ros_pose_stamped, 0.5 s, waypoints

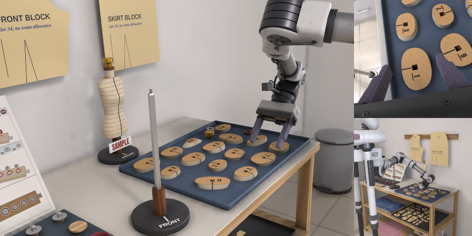R 689 47 822, -12 70 -71, 98 17 0, 73. Base. Camera 69 839 1213, 76 -58 -30, -62 -78 -5
pose: {position: {x: 0.6892, y: 0.0470, z: 0.8223}, orientation: {x: -0.594, y: -0.708, z: -0.246, w: 0.293}}
gripper: {position: 0.0727}
base: {forward: 0.0000, left: 0.0000, turn_left: 0.000}

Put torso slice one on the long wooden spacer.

pose: {position: {x: 0.6892, y: 0.0599, z: 0.7903}, orientation: {x: -0.595, y: -0.706, z: -0.246, w: 0.294}}
base: {forward: 0.0007, left: -0.0004, turn_left: 0.000}
